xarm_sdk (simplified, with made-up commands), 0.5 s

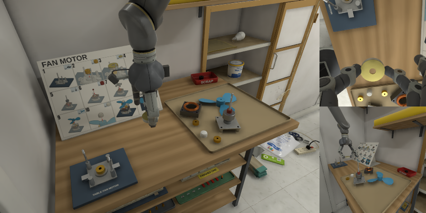R 591 304 137, 0 0 -100, 98 -20 0, 45, tips 0 -35 175, 30 95 176, 0 33 178, -30 95 177. Base. Camera 117 463 488, 78 -32 -55, -41 -91 -5
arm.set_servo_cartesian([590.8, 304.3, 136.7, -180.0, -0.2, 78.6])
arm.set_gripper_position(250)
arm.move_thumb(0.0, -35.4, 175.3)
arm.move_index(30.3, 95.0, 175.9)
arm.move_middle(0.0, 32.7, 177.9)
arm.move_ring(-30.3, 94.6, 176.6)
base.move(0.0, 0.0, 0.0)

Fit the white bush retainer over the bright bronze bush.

arm.set_servo_cartesian([560.6, 420.8, 141.0, -180.0, -0.3, 85.6])
arm.set_gripper_position(166)
arm.move_thumb(0.0, -6.1, 164.6)
arm.move_index(30.3, 94.7, 176.1)
arm.move_middle(0.0, -10.5, 159.0)
arm.move_ring(-30.3, 94.5, 176.7)
base.move(0.1, 0.0, 0.0)
